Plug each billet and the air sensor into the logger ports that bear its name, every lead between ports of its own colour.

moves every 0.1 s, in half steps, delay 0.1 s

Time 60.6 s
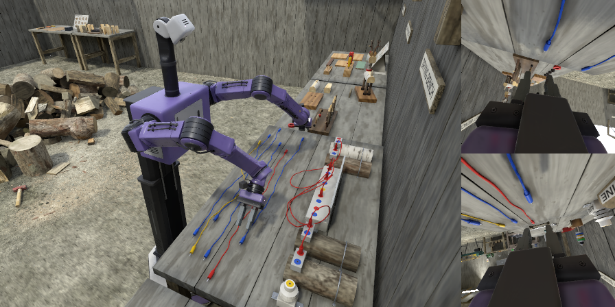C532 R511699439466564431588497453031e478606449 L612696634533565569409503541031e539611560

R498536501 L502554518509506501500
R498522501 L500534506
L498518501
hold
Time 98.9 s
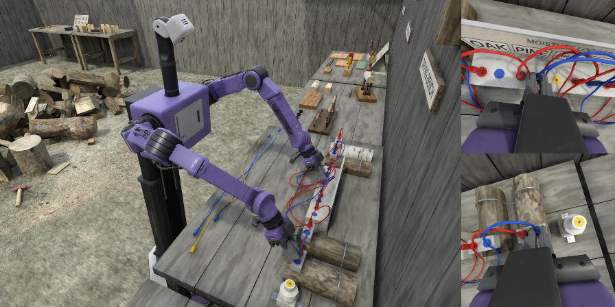C532 R554690400554578469450500413011e455601426 L609699512554578469451499413011e531593556

hold
hold
hold
R500512500 L500512500
R502520499501500504500 L499520498503500503500
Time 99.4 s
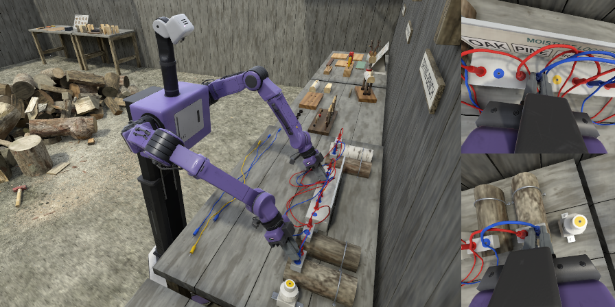C532 R554691400554579470450500413011e455602426 L609699512554579469451500413011e531594556

R502530499502500506500 L501528497504500505500
R502536499 L501536497
R502536499504500505500 L501536497
hold
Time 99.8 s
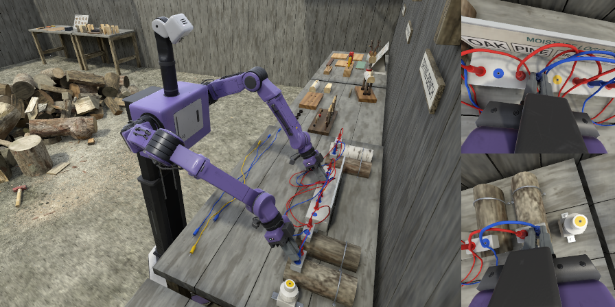C532 R554693400553579469450500413011e457603427 L609700512554578469451500413011e531595555

R504528499 L502532499505500507500
hold
hold
hold
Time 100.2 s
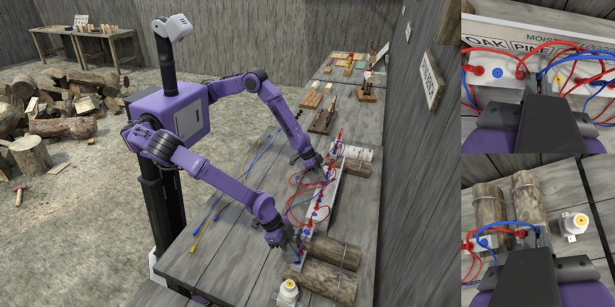C532 R554693400554579470450500413011e457603427 L609701512554579470451500413011e531596555

R502516499501500504500 L502514499501500504500
R500508500501500502500 L500506500501500502500
R500502500500500500500 L500500500500500500500
R500496500 L500496500
L500494500499500498500
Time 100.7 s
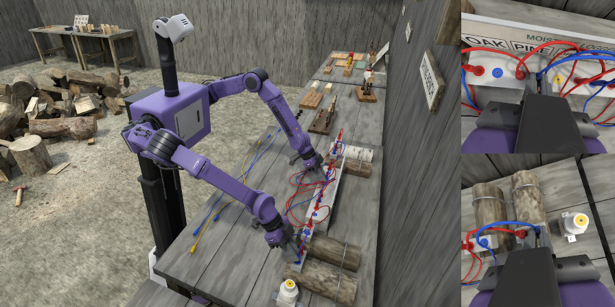C532 R554693400554579469450500413011e456602427 L609701512554579470451500413011e530595555

hold
R500496500499500498500
hold
hold
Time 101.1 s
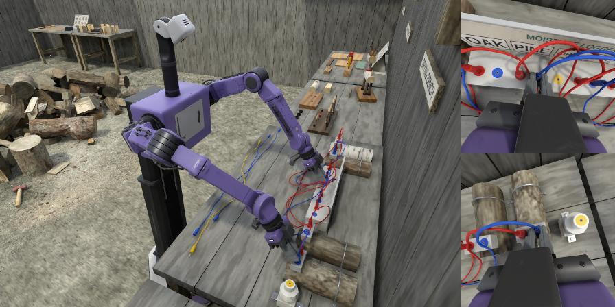C532 R554693400553579470450500413011e456601427 L609701512554579470451500413011e530594555

hold
hold
R500496500499500498512 L500494500499500498511
hold
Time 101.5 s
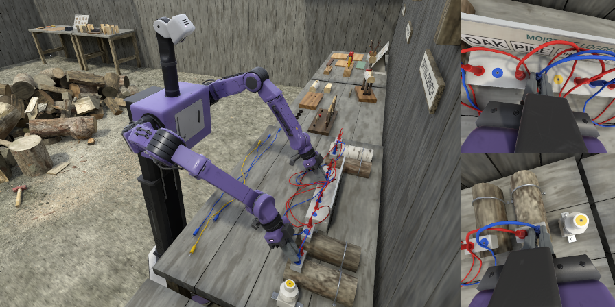C532 R554693400554579470450500413012e456601427 L609700511554578470451500413022e530594555

L496500501
hold
hold
hold
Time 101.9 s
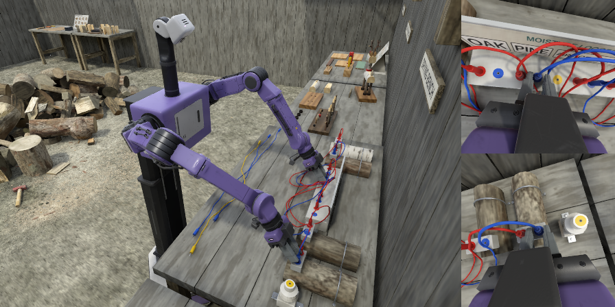C532 R554692400554578469450500413023e456601427 L609700512554578470451500413022e530594555

hold
hold
R484478510e481484494 L479472514
R470458517499498503500e463464492 L459446527503502501500
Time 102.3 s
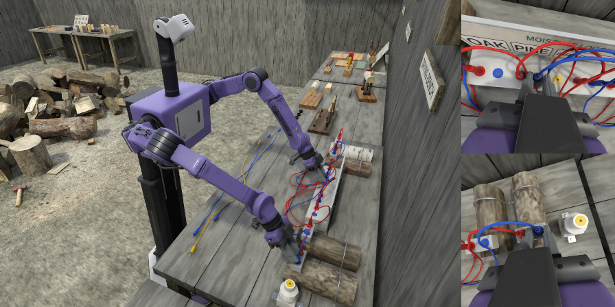C532 R553691401554578469450500413023e455601427 L607699512554578470451500413022e530593555

R450438528495492510500e446446491 L439422549510508505500
R435434533493484517500 L426420568520514508500
R429444533490478527500 L428434580529520509500
R430458531488474534500 L437456586534522512500
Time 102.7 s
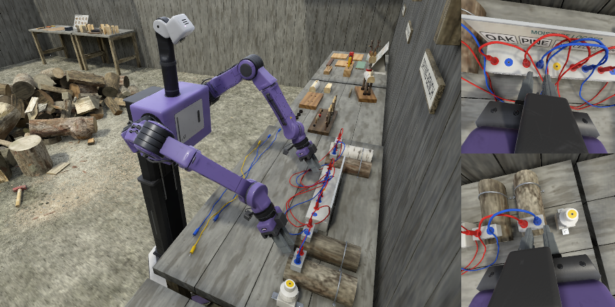C532 R544682405550581470456494410023e446592425 L598688521550582473446506416022e523578561

R431474528487470536500 L445474587536524513500
R433484526486468539500 L452488587536524513503
R430490524486468539500e468480499 L454496588536524513500
R429494522486468539503e472484499 L455500590536524513500
